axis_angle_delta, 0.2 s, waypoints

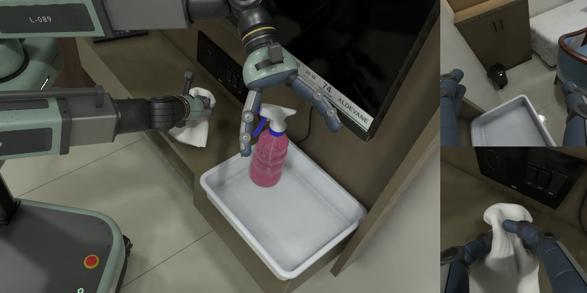R 494 280 814, 21 79 -57, 98 -18 11, 6, tips 0 -22 143, 12 -6 143, -12 9 142. L 684 -25 1069, 42 -77 -48, -91 -34 -25, 126, tips 0 75 145, 12 -74 147, -12 -74 147. Camera 597 -493 1561, -3 65 -76, 99 14 8

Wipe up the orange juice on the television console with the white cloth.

right position: 0.1 2.0 -4.9; rotation: -0.35 0.15 -0.92 1.9; gripper: 0.0; thumb: 0.0 1.7 -0.7; index: 0.0 -1.2 -0.7; middle: 0.0 -0.5 -0.2
left position: 0.0 0.0 0.0
